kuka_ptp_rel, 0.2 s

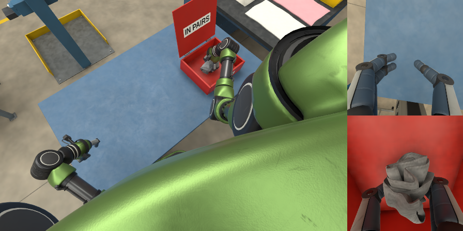R joints 40 18 75 32 -69 124, 535 -526 30, 0 -1 -100, -98 -20 0, 19, tips 0 -18 145, 12 18 147, -12 17 147. L joints 26 -21 129 42 -100 90, 358 270 102, 17 6 -98, 32 -95 0, 37, tips 0 28 145, 12 -26 146, -12 -26 146. Torso joints 673. Base. Camera 81 -27 852, 31 -16 -94, -47 -88 0

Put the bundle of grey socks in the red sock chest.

R: PTP_REL {A1 -0.08, A2 -0.15, A3 0.08, A4 -0.02, A5 0.10, A6 0.03}
R: GRIP(16.5)
L: GRIP(36.3)
